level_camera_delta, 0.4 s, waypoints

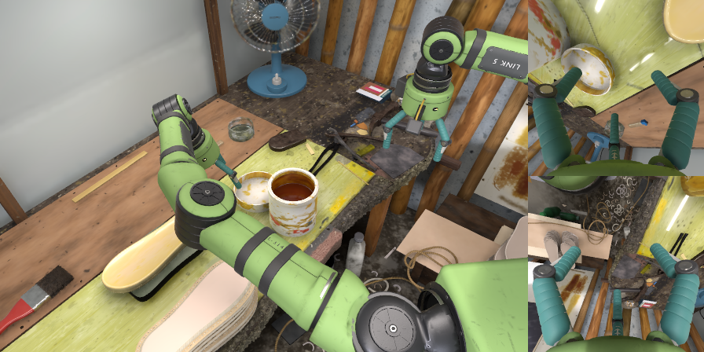R 286 554 648, 0 100 0, -100 0 -7, 102. L -134 685 690, 32 95 8, -84 32 -44, 102. Camera 754, -3 70 72, 100 5 0

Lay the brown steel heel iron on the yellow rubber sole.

L552494570498449473500
